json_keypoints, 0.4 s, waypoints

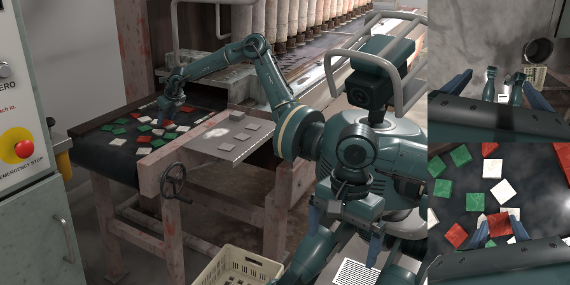R 143 -772 840, 4 -43 -90, -99 -11 0, 47. L 395 132 930, 0 0 -100, 0 -100 0, 110. Base. Camera 955 395 1433, -61 -66 -44, -73 68 -2
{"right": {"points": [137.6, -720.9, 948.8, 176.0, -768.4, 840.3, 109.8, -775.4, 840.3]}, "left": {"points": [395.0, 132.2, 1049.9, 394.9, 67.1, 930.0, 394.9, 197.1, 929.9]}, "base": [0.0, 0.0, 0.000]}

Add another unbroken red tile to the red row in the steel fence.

{"right": {"points": [-2.1, -748.6, 946.8, 36.5, -793.5, 838.0, -24.2, -804.2, 838.3]}, "left": {"points": [395.0, 132.2, 1049.9, 395.0, 67.2, 929.9, 394.9, 197.2, 929.9]}}
